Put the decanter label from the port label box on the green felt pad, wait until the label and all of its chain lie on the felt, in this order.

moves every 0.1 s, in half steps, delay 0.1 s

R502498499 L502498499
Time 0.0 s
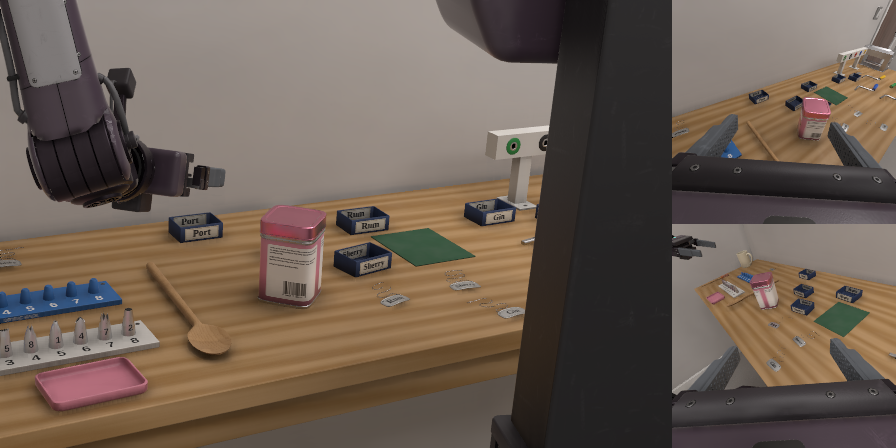C520 R593614609408539506513514598110e678523559 L457600559522530593597500477110e428506493

R500504497 L500504497
R500518497e498520501 L500518497e500520500
R500534497e498536501 L502534499e500536500
R502546499e497546503 L502546499e500546497
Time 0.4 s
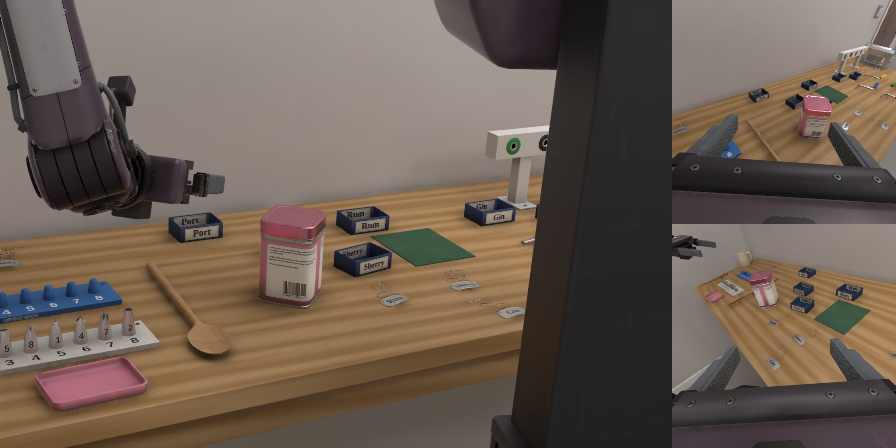C520 R593617609408539506513514598110e678525560 L457603559522531593597499477110e429508493

R500546500e495544504 L502546499e500546497
R502542499e498542501 L500542497e502544499
R502536499e500540500 L500536497e500538500
R502534496e500536500 L500532497e498534501
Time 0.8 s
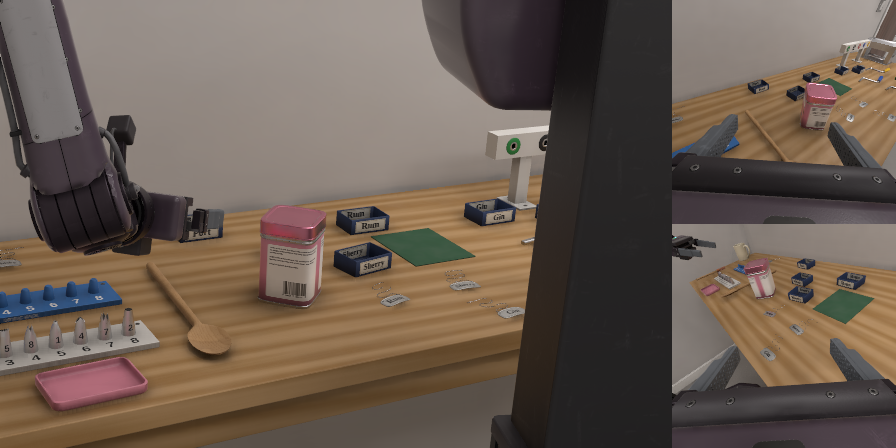C520 R593627609408539506513514598110e677534560 L457613559522530593597499477110e429519493

R500524497e503530497 L502524499e498526507
hold
hold
hold
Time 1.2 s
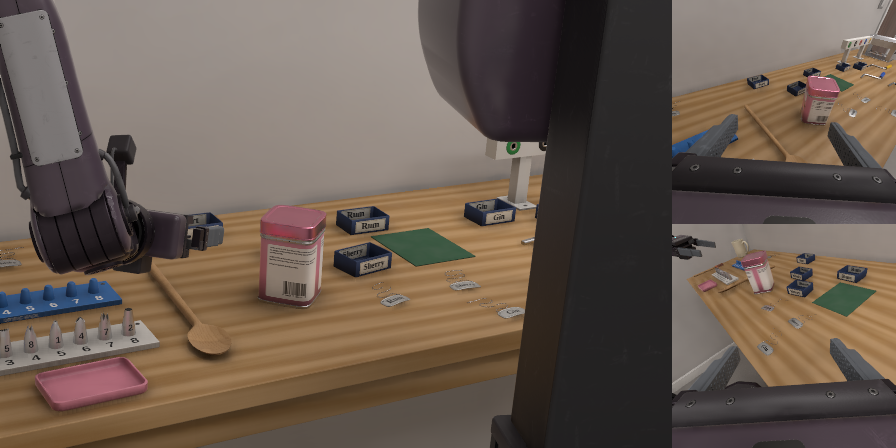C520 R593631609408539506513514598110e678540559 L457617559522531593597499477110e428524494

L500500497
hold
L501500502
L501500510497498500500
L501500523492494499492
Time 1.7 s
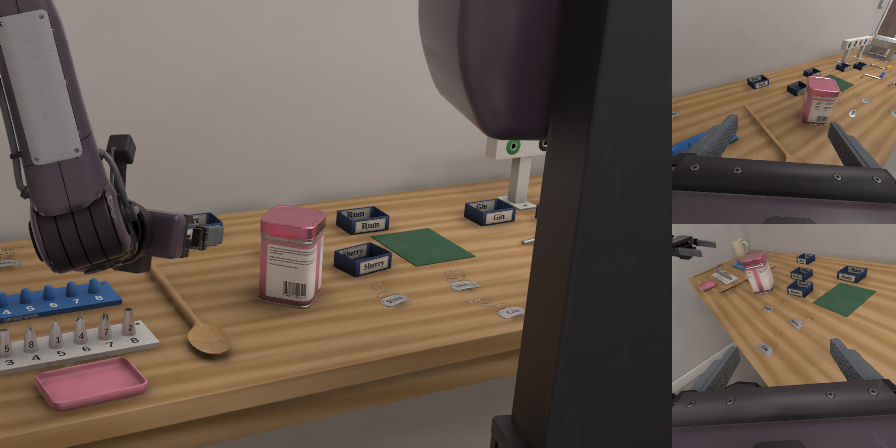C520 R593631609408539506513514598110e678540559 L457618559522531593597499477110e428524494

L500502543487488498500
L499504559482484497485
L499504575476482497500
L501504584473480497487
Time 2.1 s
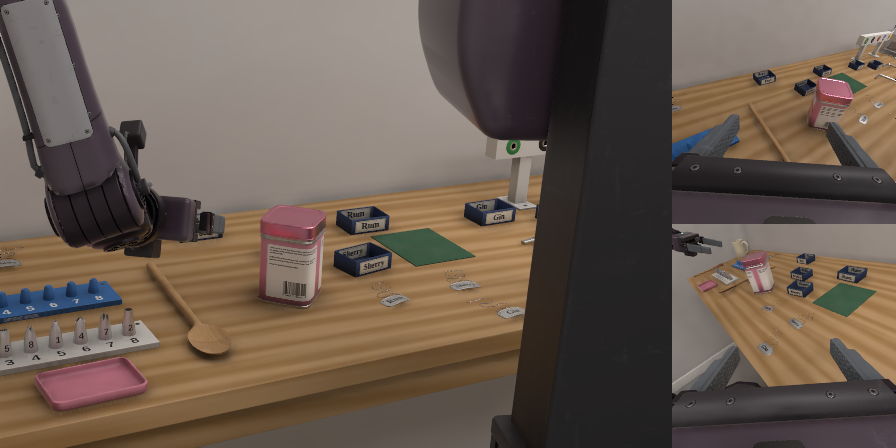C520 R593632609408539506513514598110e678540559 L457618569515539591599496485099e428520496

R502498499 L501504589475480498500
L499504591476480497491
L501504592476480497500
L499502594476480497492
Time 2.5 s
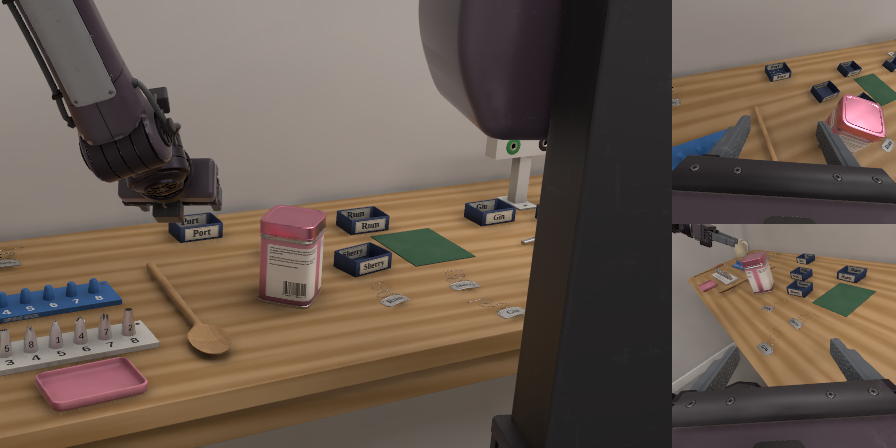C520 R593631609408539506513514598110e678540559 L457620589503555583600492502077e428520497

L498502592473480497500e508590506
L499504591473480497491
L501504592473480497500
L501506589470480497491
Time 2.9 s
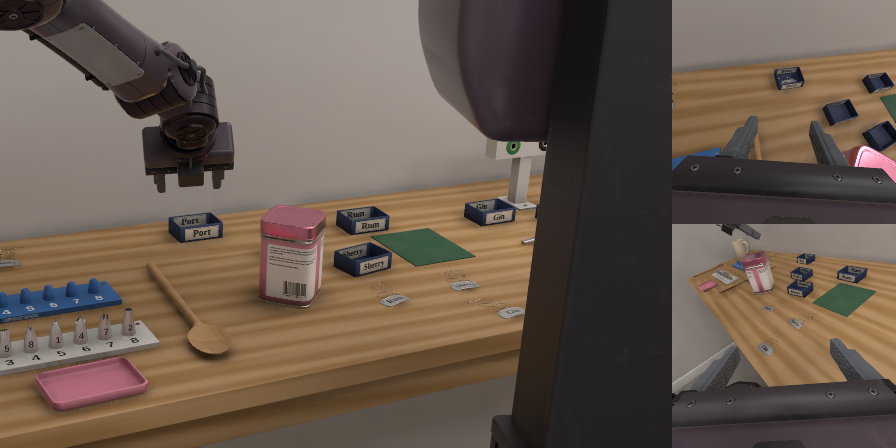C520 R593631609408539506513514598110e678540559 L457621611492570571598492519060e430540498

L502504588470478497500
L504504587473478497492
L504506587473480497500
L505514578473482497497
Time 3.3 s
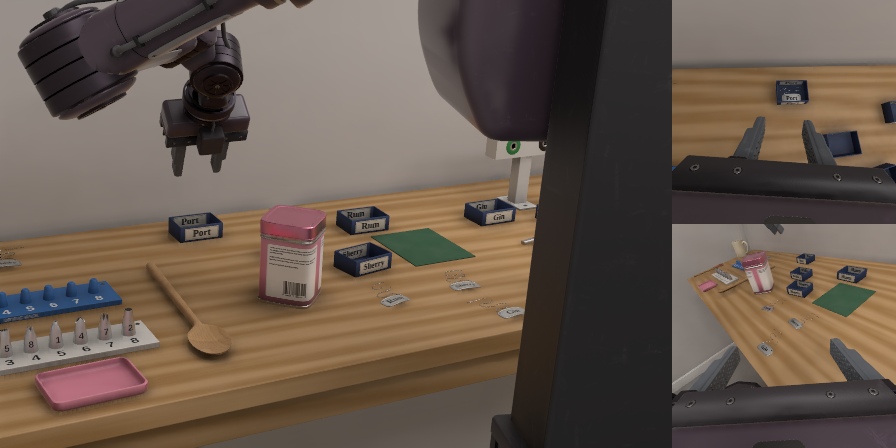C520 R593631609408539506513514598110e678540559 L456622632483583553593495537043e442562522

L501528562480486499500
L497544545489492499500
L491554532
L487556522500498500500
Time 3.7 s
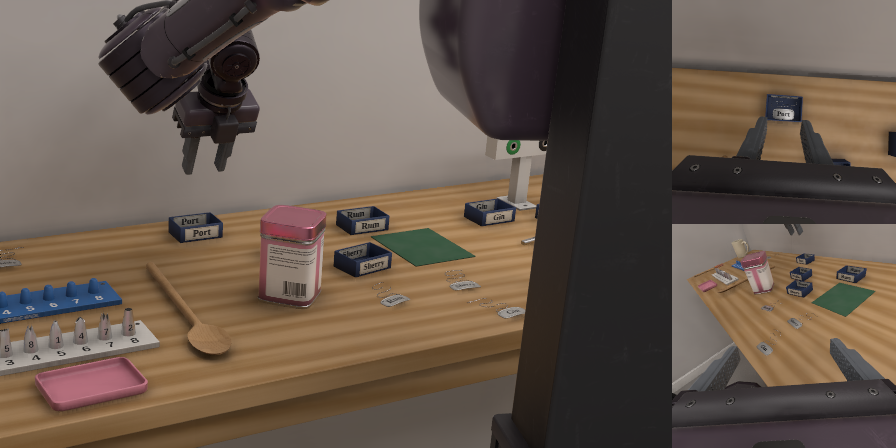C520 R593632609408539506513514598110e678540559 L457628648480591537588500547040e455565545

L488554513
L489546509
L493530504
L496516501
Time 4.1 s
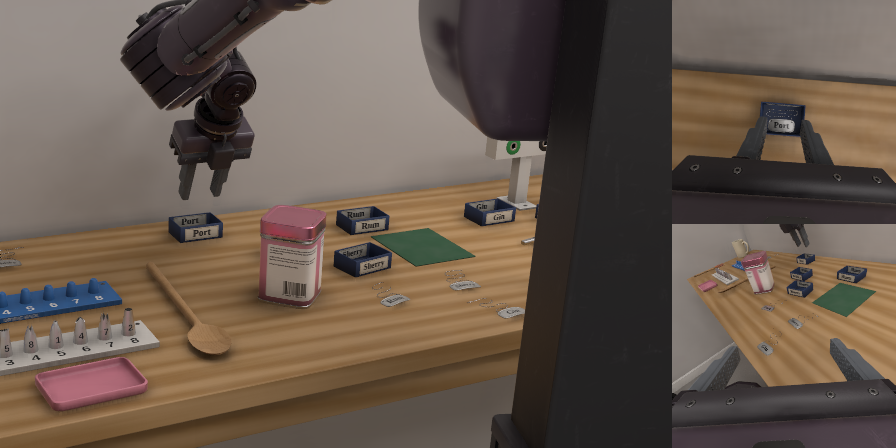C520 R593631609408539506513514598110e678540559 L455640652480591537588500548040e459565550

L497506497
hold
L499500496
hold
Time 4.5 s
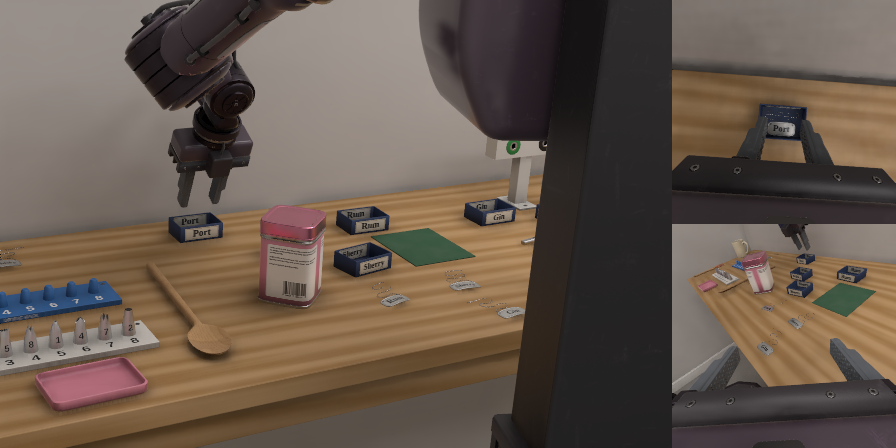C520 R593631609408539506513514598110e678540559 L455642653480591537588500548040e460565550

L497502497
L497508497
L496516498
L499524498
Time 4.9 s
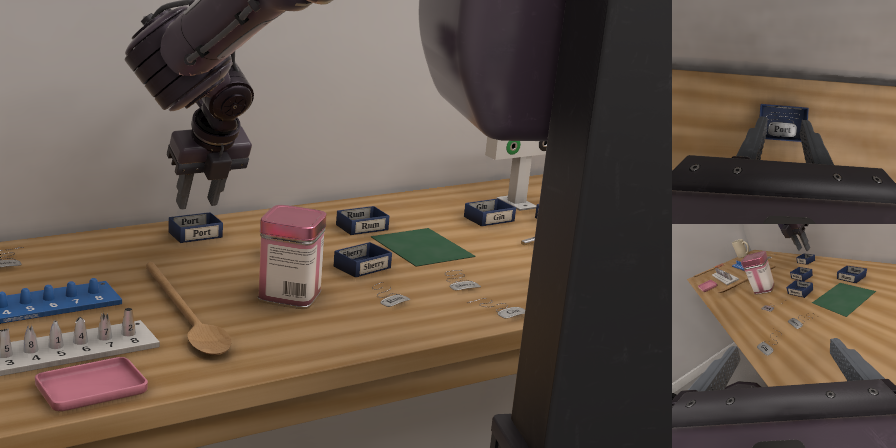C520 R593631609408539506513514598110e678540559 L454643653480591537588500548040e460565550

L499530498
L500532497
L499528496
L500520497
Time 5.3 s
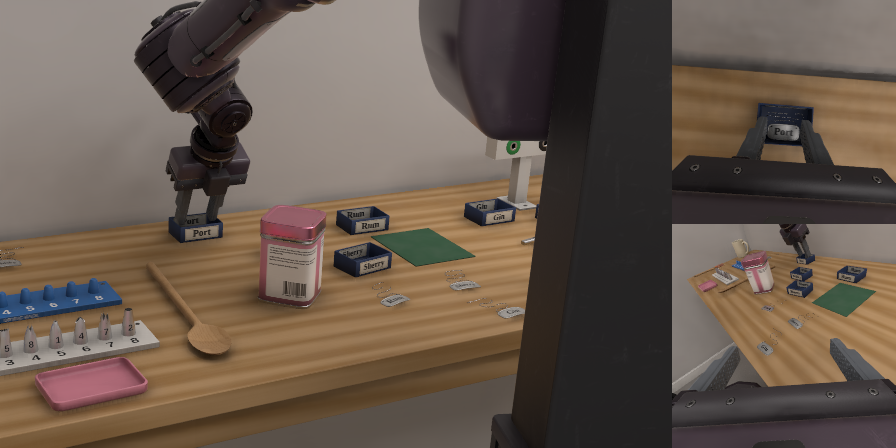C520 R593631609408539506513514598110e678540559 L454650653480591537588500548040e462566551

L500512497500500500506
L500504497
hold
hold
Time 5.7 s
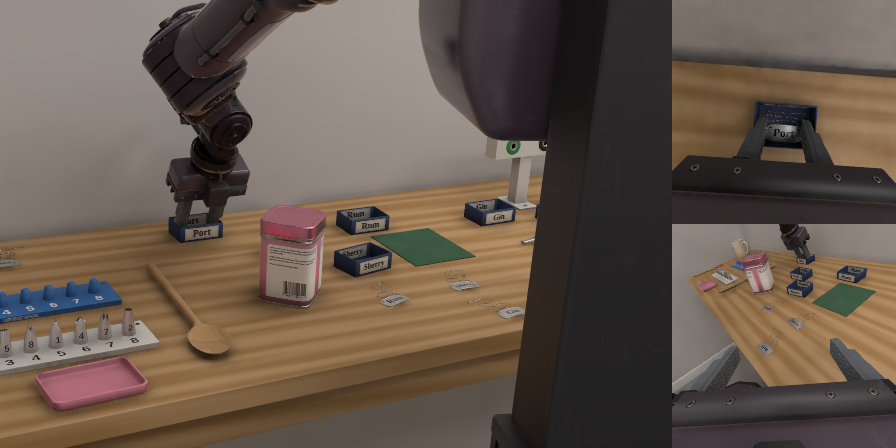C520 R593631609408539506513514598110e678540559 L454653653480591537588500548040e464567552

hold
hold
L499500496
L499506496
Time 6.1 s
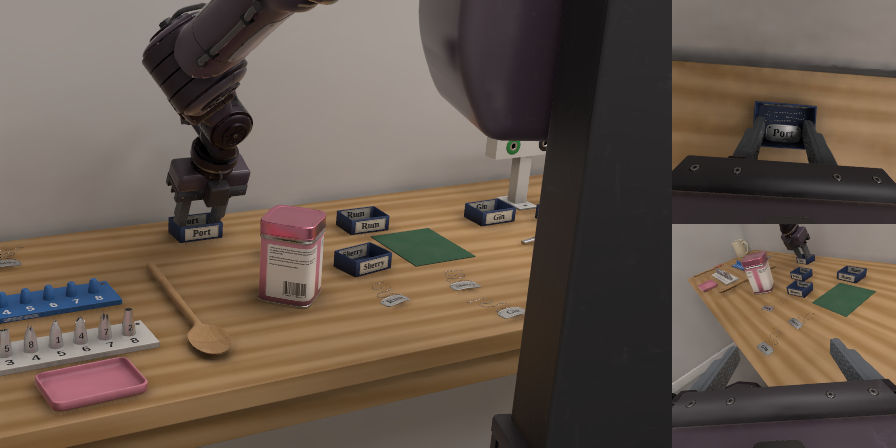C520 R593631609408539506513514598110e678540559 L454653653480591537588500548045e464567552

L499512496
L499514496
L499510498
hold
